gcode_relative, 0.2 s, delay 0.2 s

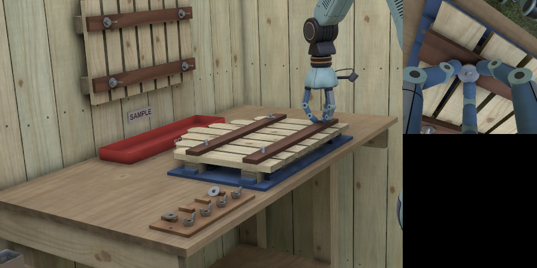R 296 -191 80, -1 0 -100, 13 99 0, 22, tips 0 -21 146, 16 9 146, -17 9 146. Base. Camera -211 1445 467, 47 -85 -24, -88 -47 -6

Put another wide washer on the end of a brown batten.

G91 G1 X0.0 Y0.0 Z0.0 A0.0 B0.0 C0.0 S21.1
M100 (thumb) 0.0 -5.7 1.8
M100 (index) 5.1 4.8 2.6
M100 (middle) -4.6 3.4 1.6
